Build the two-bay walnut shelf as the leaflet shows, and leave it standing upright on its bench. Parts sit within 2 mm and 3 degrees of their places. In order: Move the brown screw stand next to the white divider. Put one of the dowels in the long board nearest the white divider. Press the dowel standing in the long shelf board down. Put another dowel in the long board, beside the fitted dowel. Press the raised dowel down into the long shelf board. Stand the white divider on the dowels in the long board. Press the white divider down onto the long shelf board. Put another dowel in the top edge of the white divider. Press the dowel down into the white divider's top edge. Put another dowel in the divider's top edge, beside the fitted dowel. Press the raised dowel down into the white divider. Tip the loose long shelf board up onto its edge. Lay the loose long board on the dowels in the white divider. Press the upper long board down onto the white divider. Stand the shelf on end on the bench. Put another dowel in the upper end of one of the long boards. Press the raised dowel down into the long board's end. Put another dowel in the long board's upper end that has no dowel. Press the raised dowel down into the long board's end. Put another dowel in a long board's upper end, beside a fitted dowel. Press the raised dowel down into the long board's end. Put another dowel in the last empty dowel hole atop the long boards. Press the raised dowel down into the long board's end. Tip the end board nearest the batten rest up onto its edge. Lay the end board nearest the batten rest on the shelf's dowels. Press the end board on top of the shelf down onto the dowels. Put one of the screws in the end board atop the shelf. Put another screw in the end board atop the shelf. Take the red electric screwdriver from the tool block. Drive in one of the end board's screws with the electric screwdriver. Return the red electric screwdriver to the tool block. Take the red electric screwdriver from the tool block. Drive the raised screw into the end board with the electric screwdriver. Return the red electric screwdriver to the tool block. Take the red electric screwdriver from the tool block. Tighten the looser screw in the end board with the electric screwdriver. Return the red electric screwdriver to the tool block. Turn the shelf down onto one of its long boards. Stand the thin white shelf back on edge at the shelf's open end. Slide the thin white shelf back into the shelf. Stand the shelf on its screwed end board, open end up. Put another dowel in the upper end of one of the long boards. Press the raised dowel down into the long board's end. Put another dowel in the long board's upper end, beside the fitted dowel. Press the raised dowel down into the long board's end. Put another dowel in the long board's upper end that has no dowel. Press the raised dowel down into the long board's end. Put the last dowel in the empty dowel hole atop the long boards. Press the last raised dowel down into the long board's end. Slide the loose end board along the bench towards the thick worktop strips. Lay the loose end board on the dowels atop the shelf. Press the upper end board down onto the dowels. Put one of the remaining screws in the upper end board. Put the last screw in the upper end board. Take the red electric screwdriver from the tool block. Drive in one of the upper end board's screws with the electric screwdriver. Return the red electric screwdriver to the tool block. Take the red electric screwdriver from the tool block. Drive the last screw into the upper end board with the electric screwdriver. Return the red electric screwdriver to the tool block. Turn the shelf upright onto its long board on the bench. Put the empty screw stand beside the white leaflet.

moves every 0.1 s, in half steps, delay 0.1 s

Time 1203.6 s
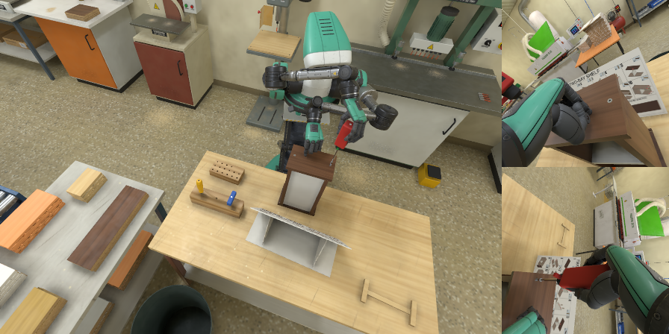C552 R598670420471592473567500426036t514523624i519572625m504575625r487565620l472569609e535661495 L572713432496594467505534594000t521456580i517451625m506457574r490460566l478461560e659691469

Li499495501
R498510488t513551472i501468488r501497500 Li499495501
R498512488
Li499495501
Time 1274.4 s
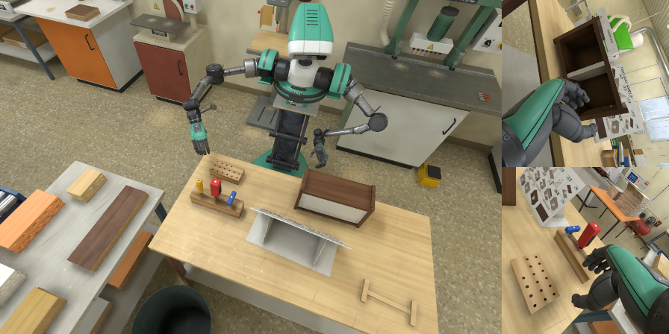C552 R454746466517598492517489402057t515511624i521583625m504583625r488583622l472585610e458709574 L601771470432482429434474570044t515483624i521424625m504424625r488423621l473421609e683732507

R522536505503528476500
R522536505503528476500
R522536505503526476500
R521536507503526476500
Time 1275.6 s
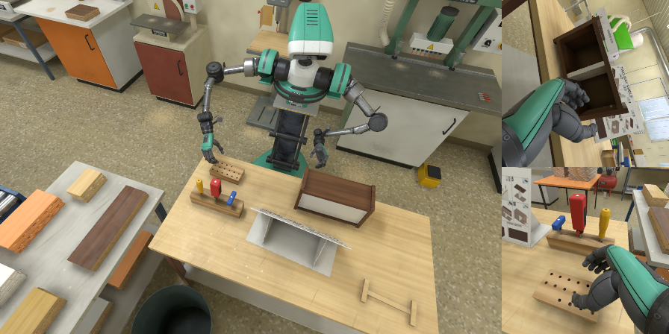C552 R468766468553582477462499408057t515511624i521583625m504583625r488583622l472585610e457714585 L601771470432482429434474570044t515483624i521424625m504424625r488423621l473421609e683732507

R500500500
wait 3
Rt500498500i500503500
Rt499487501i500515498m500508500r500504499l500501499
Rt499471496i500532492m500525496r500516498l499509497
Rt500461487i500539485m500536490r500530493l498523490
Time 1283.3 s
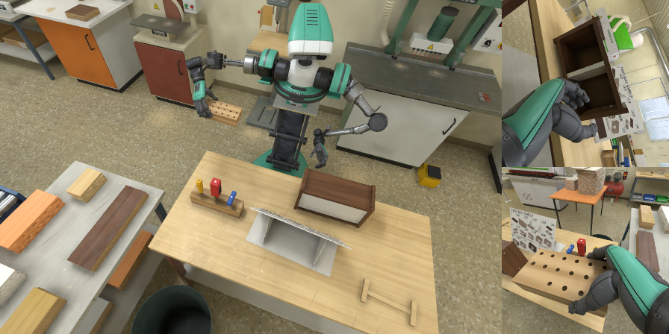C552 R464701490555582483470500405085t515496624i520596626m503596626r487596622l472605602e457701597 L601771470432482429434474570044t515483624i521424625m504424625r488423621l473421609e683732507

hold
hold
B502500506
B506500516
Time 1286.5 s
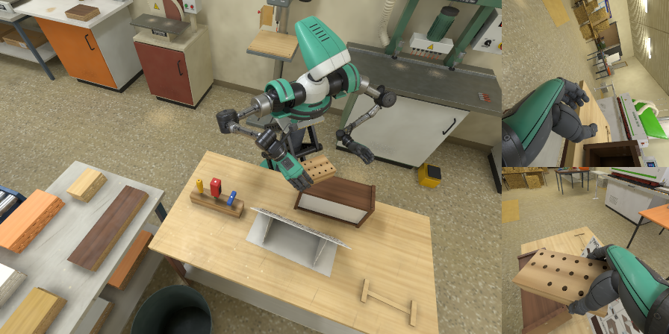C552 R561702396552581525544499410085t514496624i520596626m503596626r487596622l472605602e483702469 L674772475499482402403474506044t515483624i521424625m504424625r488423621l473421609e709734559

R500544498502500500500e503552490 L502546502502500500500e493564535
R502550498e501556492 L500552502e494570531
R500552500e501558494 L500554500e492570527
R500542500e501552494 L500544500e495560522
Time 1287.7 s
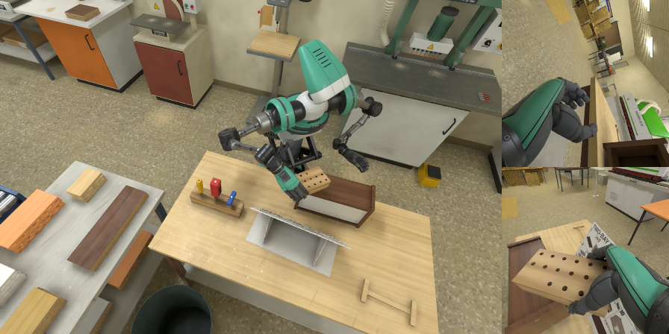C552 R561722396552582525544500410085t514496624i520596626m503596626r487596622l472605602e484728465 L675791475499483402403475506044t515483624i521424625m504424625r488423621l473421609e706762572

hold
R491496495500502498500
R469486490500510498500
R446476485500516500500
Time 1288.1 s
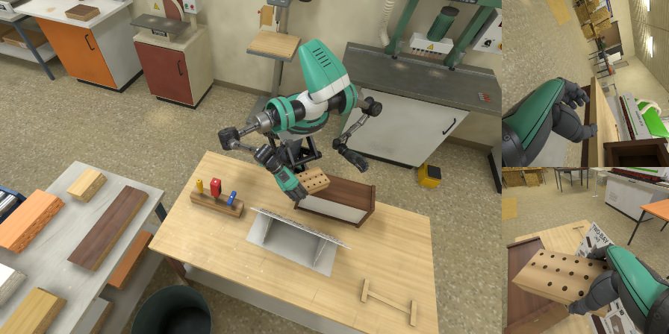C552 R558721395553581524541499409085t514496624i520596626m503596626r487596622l472605602e483726467 L675792475499483401403475506044t515483624i521424625m504424625r488423621l473421609e706762572

R428470482500520500500
R422468478500524498500
R421468475500524498500
R422468478500524500500
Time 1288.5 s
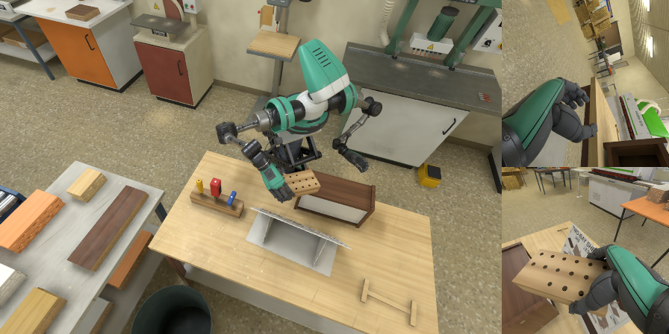C552 R542715390557581514526499403085t514496624i520596626m503596626r487596622l472605602e480722472 L674791475499483402403475506044t515483624i521424625m504424625r488423621l473421609e706762572

R422468478500524500500
R423470476500524500500
R423474470500524500500
R424482462500524500500
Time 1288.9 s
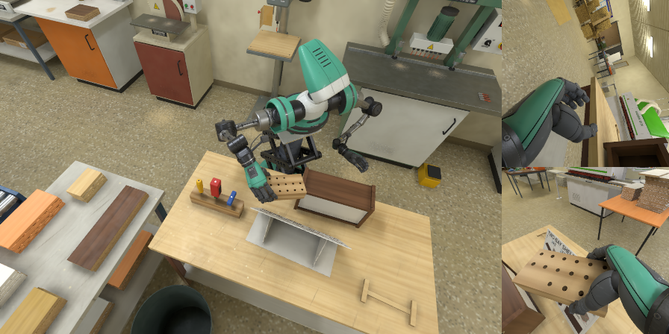C552 R526709384558581504508499400085t514496624i520596626m503596626r487596622l472605602e480722472 L674791475499483402403475506044t515483624i521424625m504424625r488423621l473421609e706762572

R427488456500524498500
R432494453500522498500
R434498449500522500500
R438504447500522500500
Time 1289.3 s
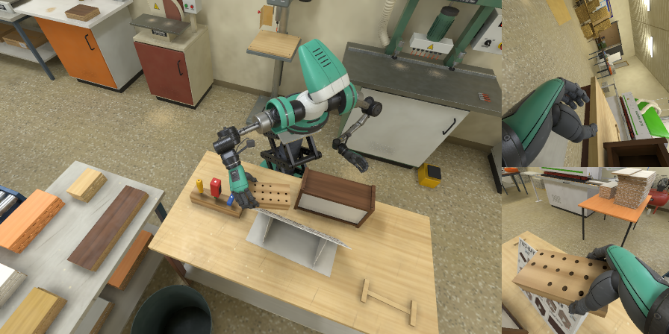C552 R510708374558581495491500400085t514496624i520596626m503596626r487596622l472605602e485726464 L674791475499483401403475506044t515483624i521424625m504424625r488423621l473421609e706762572

R444512448500520500500
R451522447500518500500
R459530446498516502500
R465536445498514502500
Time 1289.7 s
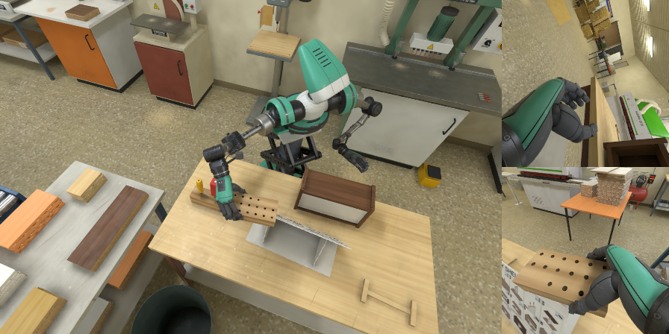C552 R499713362557581487478500402085t514496624i520596626m503596626r487596622l472605602e490727457 L674791475499483401403475506044t515483624i521424625m504424625r488423621l473421609e706762572

R467538445498512500500
R472536450500510500500
R476532456500510500500
R484520468498508500500
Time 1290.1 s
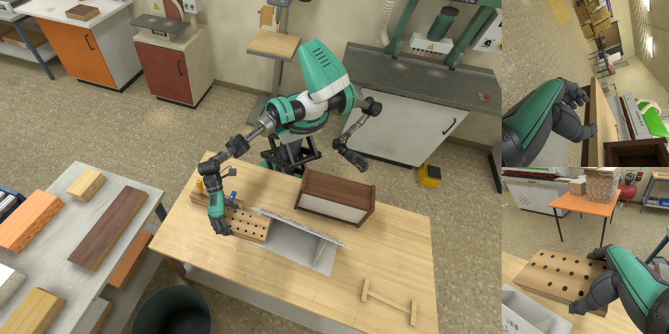C552 R492722351556581483470501404085t514496624i520596626m503596626r487596622l472605602e496726452 L674791475499483401403475506044t515483624i521424625m504424625r488423621l473421609e706762572

R492508485
R500498498
hold
hold
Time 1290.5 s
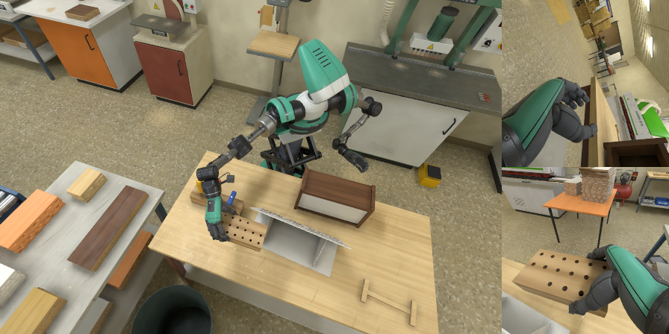C552 R491723349555581482469500405085t514496624i520596626m503596626r487596622l472605602e497725451 L674791475499483402403475506044t515483624i521424625m504424625r488423621l473421609e706762572

hold
hold
R502494502
hold
R502494502
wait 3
Re491494509
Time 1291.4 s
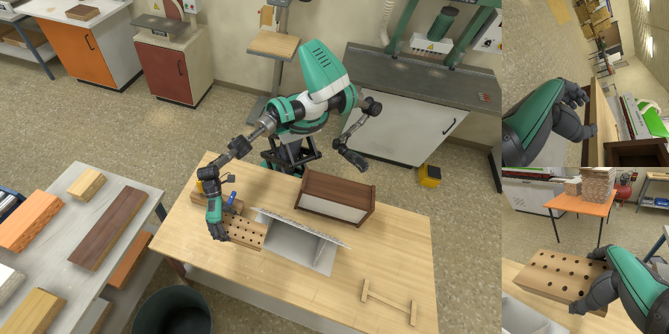C552 R492723349555581482469500405085t514496624i520596626m503596626r487596622l472605602e497726451 L674791475499483401403475506044t515483624i521424625m504424625r488423621l473421609e706762572

R502496502e486490516
Re486488516
Re486486514
Re488488513
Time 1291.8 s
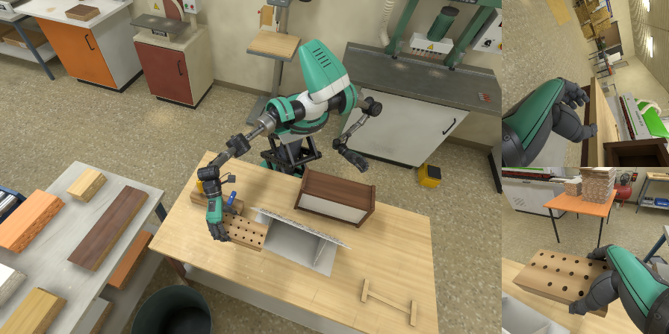C552 R492723349555582482469500405085t514496624i520596626m503596626r487596622l472605602e494723453 L674791475499483402403475506044t515483624i521424625m504424625r488423621l473421609e706762572

Re486484514
Re483478518
Re488484513
Re479468523
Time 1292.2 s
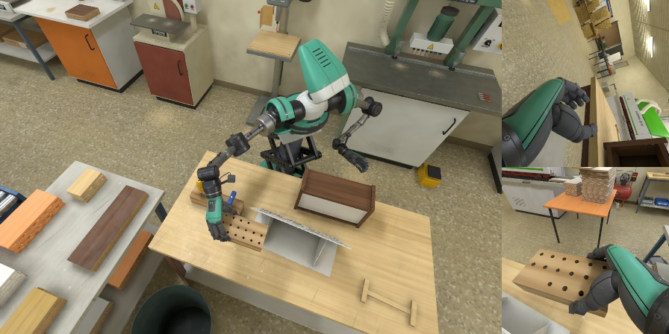C552 R492723349555582482469500405085t514496624i520596626m503596626r487596622l472605602e493722454 L674792475499483401403475506044t515483624i521424625m504424625r488423621l473421609e706762572

Re486480516
Re490486511
Re490486511
Ri499466499m502478498e490486511
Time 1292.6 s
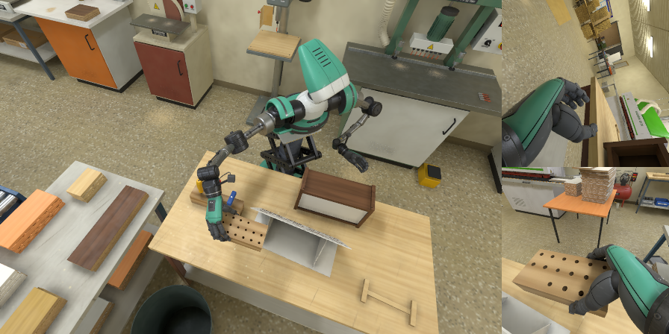C552 R492723349555581481469500405085t514496624i520596626m503596626r487596622l472605602e493721455 L674792475499483401403475506044t515483624i521424625m504424625r488423621l473421609e706762572

R500496502e491486509
Re486474516
Re490482513
Re493490507
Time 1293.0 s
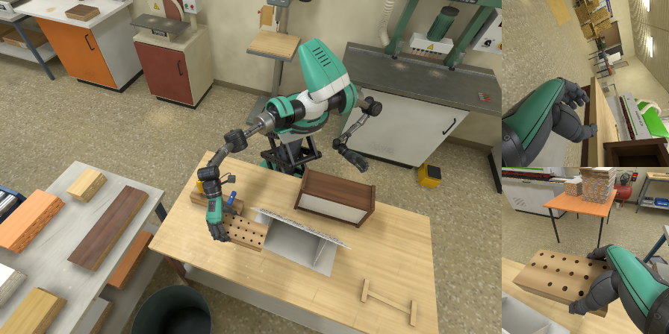C552 R492723349555581481469499405085t514496624i520596626m503596626r487596622l472605602e492720456 L674791475499483402403475506044t515483624i521424625m504424625r488423621l473421609e705762572

Re493490507
Re493488507
Re493488507
hold
hold
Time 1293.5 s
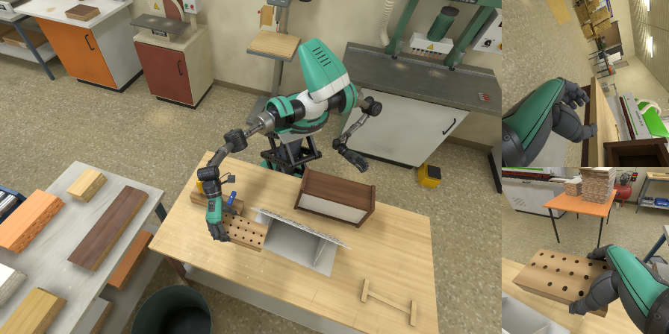C552 R492723349555581481469499405085t514496624i520596626m503596626r487596622l472605602e492720456 L674791475499483401403475506044t515483624i521424625m504424625r488423621l473421609e705762572

R507518495
R514542486
R517560478
R519566476
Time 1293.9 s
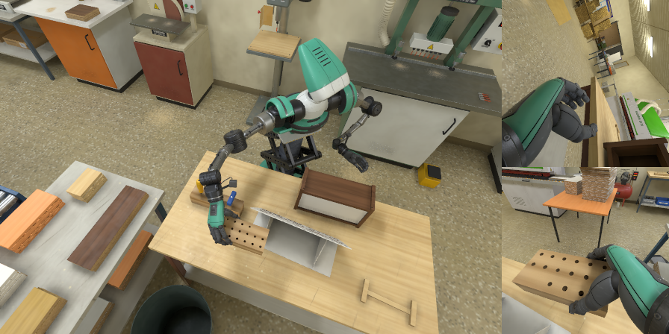C552 R494732346555582482469500405085t514496624i520596626m503596626r487596622l472605602e492722456 L674792475499483401403475506044t515483624i521424625m504424625r488423621l473421609e705762572

R521568477
R521566479
R523566479
R523564479
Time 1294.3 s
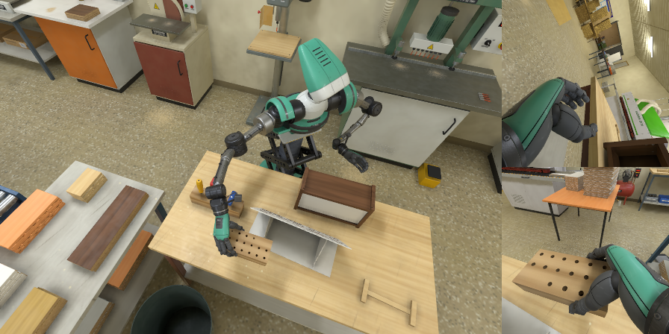C552 R499747341555581482469500405085t514496624i520596626m503596626r487596622l472605602e493727455 L674791475499483401403475506044t515483624i521424625m504424625r488423621l473421609e705762572

R525556481498500498500
R528550484499500496500
R532546486497502496500
R534544486497502496500
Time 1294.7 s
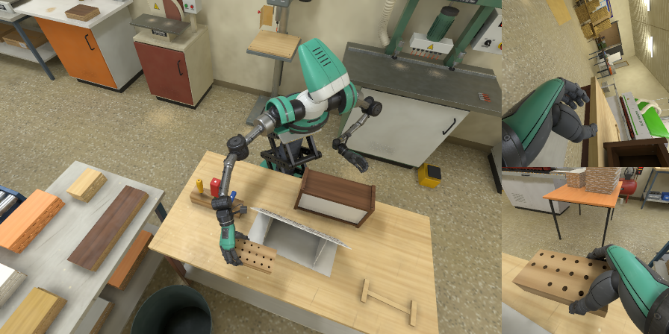C552 R505760337556580481469499405085t514496624i520596626m503596626r487596622l472605602e495731453 L674792475499483401403475506044t515483624i521424625m504424625r488423621l473421609e705762572

R536542487499500496500
R536542487499500494500
R534542486
R534542486497500496500e515512490
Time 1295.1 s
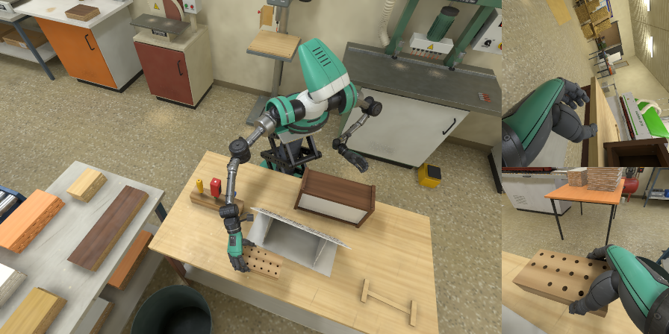C552 R512770333558579480469499405085t514496624i520596626m503596626r487596622l472605602e498735451 L675792475499483401403475506044t515483624i521424625m504424625r488423621l473421609e705762572

R534538488497500496500
R527532492497502496500
R517518496
hold
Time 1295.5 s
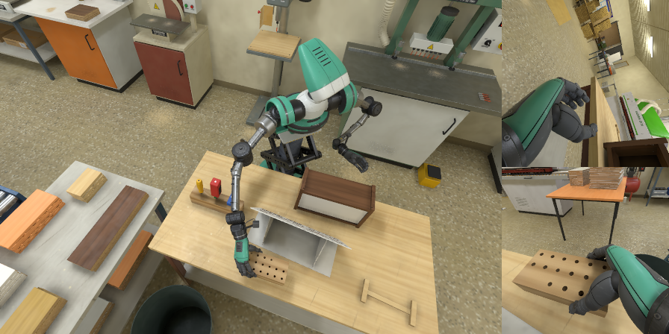C552 R518777331560577478468498405085t514496624i520596626m503596626r487596622l472605602e501737449 L675792475499483401403475506044t515483624i521424625m504424625r488423621l473421609e705762572

hold
hold
hold
R500512500
R500528500
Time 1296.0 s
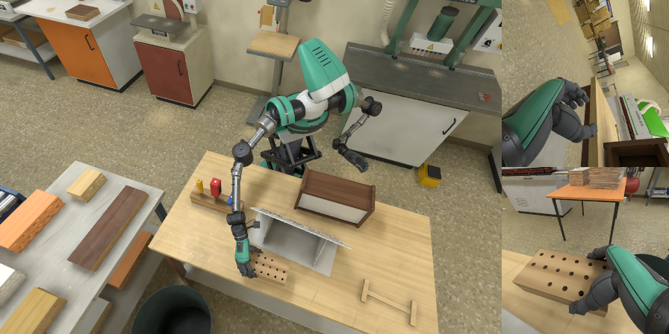C552 R518777331560577478468498405085t514496624i520596626m503596626r487596622l472605602e501738449 L674792475499483401403475506044t515483624i521424625m504424625r488423621l473421609e705762572

R500538502
R500536502
R500534502
R500528502
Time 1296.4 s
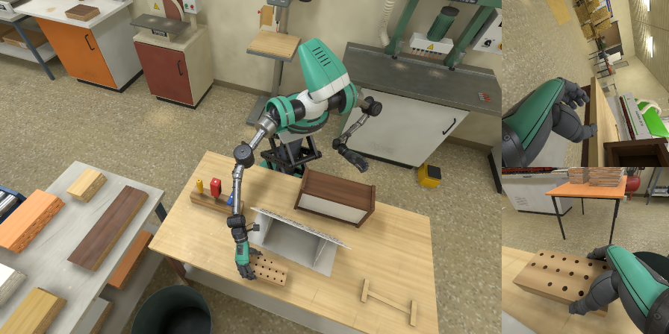C552 R518786331560577478468498405085t514496624i520596626m503596626r487596622l472605602e503741448 L674792475499483401403475506044t515483624i521424625m504424625r488423621l473421609e705762572

R500522502
R500516502
R500512502
R500510502t504557495
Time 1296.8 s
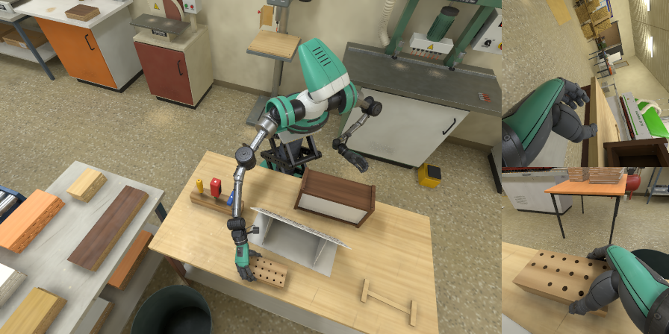C552 R518792331560577478468498405085t514496624i520596626m503596626r487596622l472605602e505744448 L674792475499483401403475506044t515483624i521424625m504424625r488423621l473421609e705762572

hold
R500500502
hold
hold
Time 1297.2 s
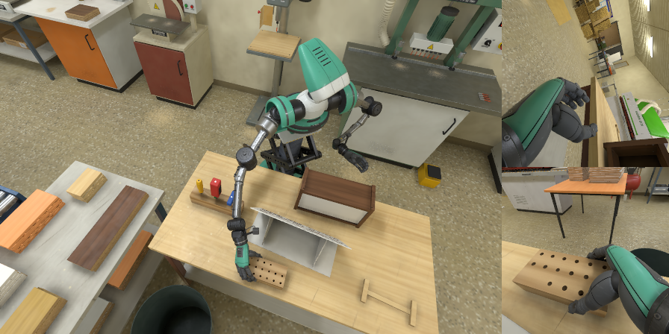C552 R518793331560577478468498405085t515496625i520596626m503596626r487596622l472605602e505744448 L675792475499483402403475506044t515483624i521424625m504424625r488423621l473421609e705762572

R502502500500500500500t501529502i499483502m501488500r500495501
Rt499500500i500499500m500499500r500499500
Rt500499500i500501500m500501500r500501500l500501499
Rt500499500i500501500m500501500r500501500l500502499
Rt500500501i500501501m500502500r500502500l500503498
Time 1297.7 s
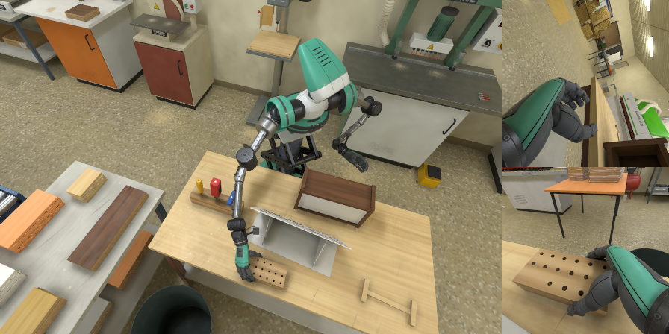C552 R518793331560577479468498405092t515492624i520599625m503598626r487598622l472606601e506744447 L675792475499483402403475506044t515483624i521424625m504424625r488423621l473421609e705762572

Rt500500501i500501500m500502500r500503500l500503498
Rt500495498i500506498m500510499r501508499l500508494
Rt500490495i500513495m501514496r501515496l499515487
R500500500t500488493i500514494l499514487
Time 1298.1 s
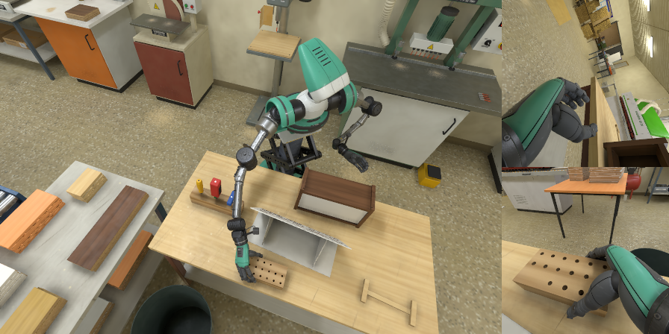C552 R518793331560577479468499405096t515486622i521607623m503608625r487607620l472614595e506744447 L675792475499483402403475506044t515483624i521424625m504424625r488423621l473421609e705762572

Rt500494497i500506497r500507497l499506494
Rl500499501
Rt500502501i500498500l501497503
Rt501501500l501497503
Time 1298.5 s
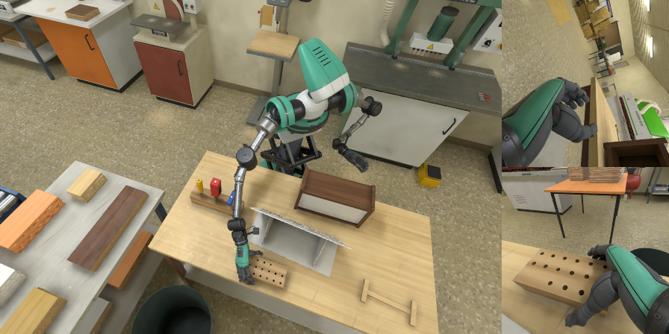C552 R518793331560577478468498405096t515480619i521613620m504613622r487614617l472618592e505744448 L675791475499483402403475506044t515483624i521424625m504424625r488423621l473421609e705762572

Rt500501500l500497503
Rl500497503
Rl500497503
Rl500496503
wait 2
R498500500
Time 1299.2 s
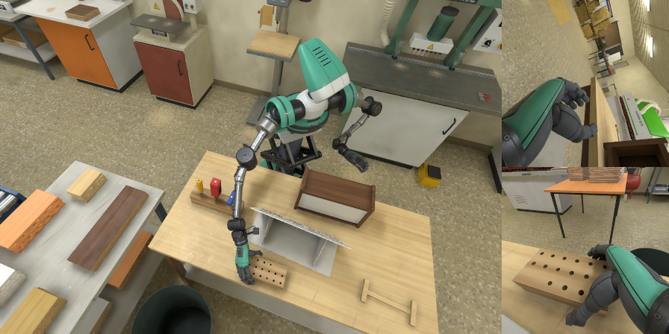C552 R518793331560577478468498405096t515481619i521612620m504613622r487614617l472611598e505744448 L675791475499483402403475506044t515483624i521424625m504424625r488423621l473421609e705762572

hold
hold
hold
R500480500
